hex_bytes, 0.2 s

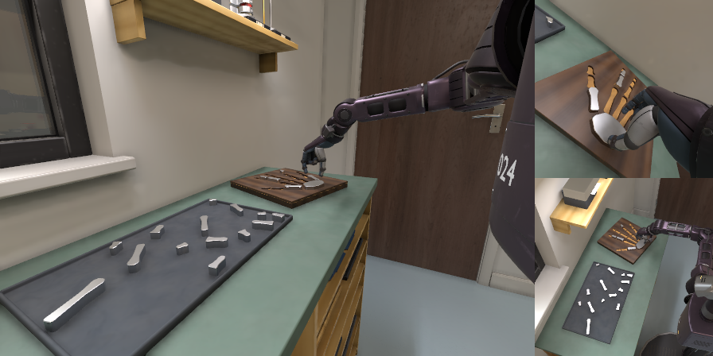R 137 187 756, 0 100 0, -69 0 72, 28, tips 13 12 105, 13 67 106, 6 37 62, -8 34 56, -18 33 50. Base. Camera 260, -1 26 97, 100 2 0

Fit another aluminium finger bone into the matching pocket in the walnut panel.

98681D7FC7FF804623C4980081C8028007B2802800800800800800800800800800800800800
